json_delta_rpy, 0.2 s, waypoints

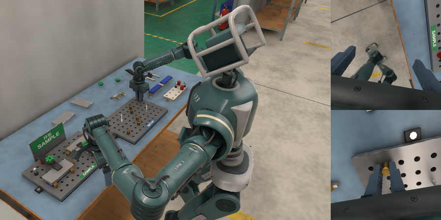R 515 -319 40, -1 0 -100, -98 22 1, 15. L 373 349 195, 0 0 -100, 72 -70 0, 110. Base. Camera -1 888 941, 23 -77 -60, -95 -31 5

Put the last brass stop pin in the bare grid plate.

{"right": {"rotation": {"roll": 0.0, "pitch": 0.1, "yaw": 0.0}, "grip": 0.32}, "left": {"position": {"x": 0.1, "y": -0.1, "z": -0.4}, "rotation": {"roll": 0.0, "pitch": 0.1, "yaw": -0.1}}, "base": {"forward": -0.1, "left": -0.1, "turn_left": 0.0}}
